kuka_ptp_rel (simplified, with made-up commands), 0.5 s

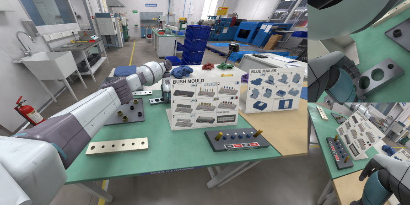R joints 112 68 -74 70 119 -83 -67, 751 -544 1032, 0 1 -100, 35 94 1, 40, tips 21 16 153, 21 100 155, 9 54 93. L joints 103 23 -65 39 98 -112 -120, 851 238 870, -1 0 -100, 77 64 -1, 49, tips 21 -23 153, 30 -92 154, 6 -93 154. Torso joints 413. Base. Head 26 39. Camera 222 37 1375, 70 33 -64, 43 -90 0

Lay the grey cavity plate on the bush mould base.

R: PTP_REL {A1 0.16, A2 0.23, A3 0.09, A4 0.39, A5 -0.01, A6 -0.01, A7 0.20}
R: GRIP(40.7)
L: PTP_REL {A1 0.93, A2 7.15, A3 0.71, A4 11.24, A5 6.09, A6 1.76, A7 12.67}
L: GRIP(34.2)
SET_torso({t1 -1.0})
